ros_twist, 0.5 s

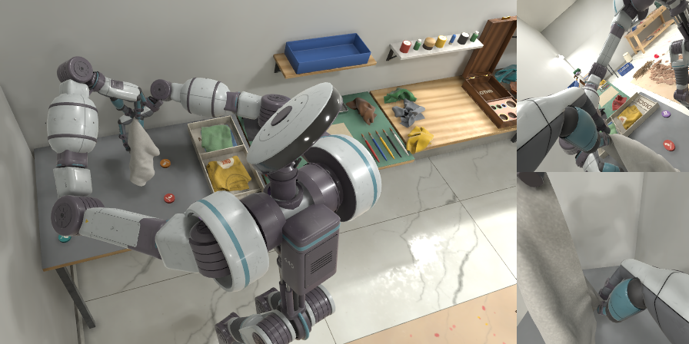R 764 134 176, -48 35 -81, 58 82 1, 0, tips 20 53 153, 31 67 156, 5 57 153. L 708 116 392, 1 -23 -97, 40 89 -21, 0, tips 20 -47 154, 30 -63 155, 6 -60 153. Base. Camera -381 511 1531, 45 -42 -78, -58 -81 10

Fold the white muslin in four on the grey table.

right_twist: {linear: {x: 0.042, y: -0.015, z: 0.071}, angular: {x: -0.13, y: -0.18, z: 0.02}}
right_gripper: {position: 0.000}
right_thumb: {thumb_x: 0.000, thumb_y: 0.000, thumb_z: 0.000}
right_index: {index_x: 0.000, index_y: 0.000, index_z: 0.000}
right_middle: {middle_x: 0.000, middle_y: 0.000, middle_z: 0.000}
left_twist: {linear: {x: -0.068, y: 0.012, z: 0.009}, angular: {x: 0.00, y: -0.13, z: 0.04}}
left_gripper: {position: 0.000}
left_thumb: {thumb_x: 0.000, thumb_y: 0.000, thumb_z: 0.000}
left_index: {index_x: 0.000, index_y: 0.000, index_z: 0.000}
left_middle: {middle_x: 0.000, middle_y: 0.000, middle_z: 0.000}
cmd_vel: {linear: {x: 0.000, y: 0.000}, angular: {z: 0.000}}
